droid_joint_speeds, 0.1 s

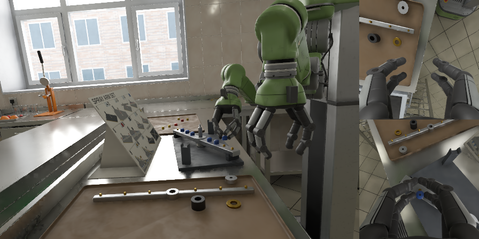R joints -52 -1 56 66 157 102 -133, 412 286 97, 25 55 -79, 91 -41 0, 0, tips 18 -8 146, 18 5 146, -18 17 147, -18 -14 147. L joints 57 13 81 24 106 164 59, 345 610 149, 0 0 -100, -98 -18 0, 55, tips 19 36 146, 18 -35 146, -18 -36 146, -18 35 146. Torso joints 671. Base. Camera 533 1102 327, 4 -98 -20, -100 -3 -7

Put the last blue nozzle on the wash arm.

[-0.01, 0.13, -0.12, -0.11, 0.05, -0.13, 0.05, 1.00, 0.000, 0.000, 0.000, 0.000, 0.000, 0.000, 0.000, 0.000, 0.000, 0.000, 0.000, 0.000, 0.00, -0.02, 0.03, 0.00, -0.01, 0.01, 0.00, 0.57, 0.000, 0.000, 0.000, 0.000, 0.000, 0.000, 0.000, 0.000, 0.000, 0.000, 0.000, 0.000, 0.000, 0.000, 0.000, 0.00]
